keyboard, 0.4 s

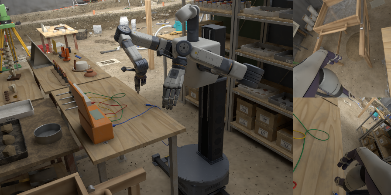R -104 701 1648, -7 100 -2, -7 2 100, 25, tips 15 27 124, 23 67 126, 7 67 126, -10 40 66, -22 39 60. L 71 526 1117, 1 99 16, 48 -15 87, 96, tips 15 12 123, 21 -106 124, 4 -106 125, -13 -107 122, -28 -104 102. Base. Camera 1600, -3 42 91, 100 7 0

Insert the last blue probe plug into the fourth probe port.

R> d45 f37 s40 i1 e17
